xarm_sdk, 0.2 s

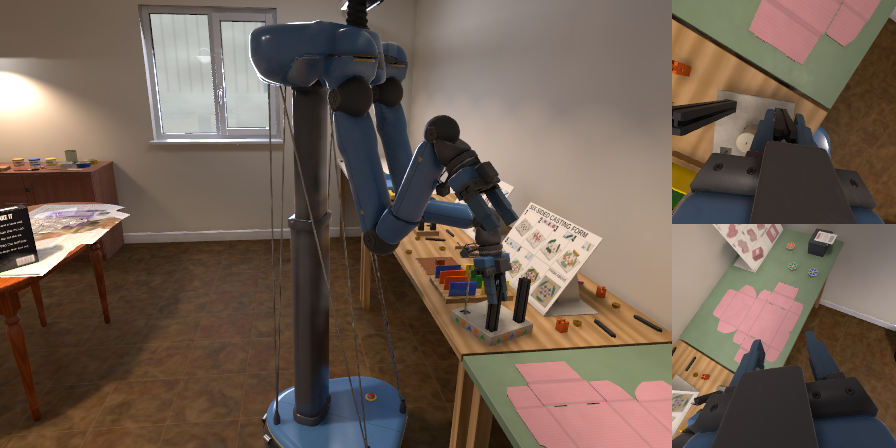R 463 -436 1257, 61 -35 -71, -50 -87 0, 60. L 498 -129 939, 24 -24 -94, -71 -70 0, 28. Base. Camera 413 -1328 1523, -30 90 -31, 95 32 1
right.set_servo_cartesian([463.3, -436.5, 1257.2, -179.7, -44.8, -30.2])
right.set_gripper_position(543)
left.set_servo_cartesian([497.7, -129.0, 938.6, 180.0, -20.0, -45.2])
left.set_gripper_position(251)
base.move(0.0, 0.0, 0.0)

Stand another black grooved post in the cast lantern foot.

right.set_servo_cartesian([463.3, -436.2, 1257.2, -179.7, -44.8, -30.2])
left.set_servo_cartesian([497.9, -129.0, 934.3, 180.0, -20.0, -45.2])
left.set_gripper_position(107)
